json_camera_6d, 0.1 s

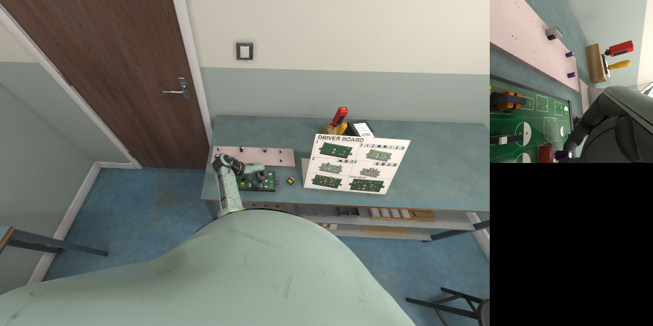R 82 102 978, 41 77 49, 75 -59 30, 1, tips 19 41 148, 22 68 150, 8 54 76, -13 52 68. Base. Camera 936, 0 -54 -84
{"arm": {"position": [0.082, 0.102, 0.978], "rotation": [-0.524, -0.238, 0.818, 0.745, -0.594, 0.304], "gripper": 0.001, "thumb": [0.019, 0.041, 0.148], "index": [0.022, 0.068, 0.150], "middle": [0.008, 0.054, 0.076], "ring": [-0.013, 0.052, 0.068]}, "base": [0.000, 0.000, 0.000]}

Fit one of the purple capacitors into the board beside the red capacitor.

{"arm": {"position": [0.083, 0.101, 0.977], "rotation": [-0.524, -0.238, 0.818, 0.745, -0.594, 0.305], "gripper": 0.000, "thumb": [0.021, 0.049, 0.146], "index": [0.022, 0.061, 0.148], "middle": [0.008, 0.054, 0.076], "ring": [-0.013, 0.052, 0.068]}, "base": [0.000, 0.000, 0.001]}
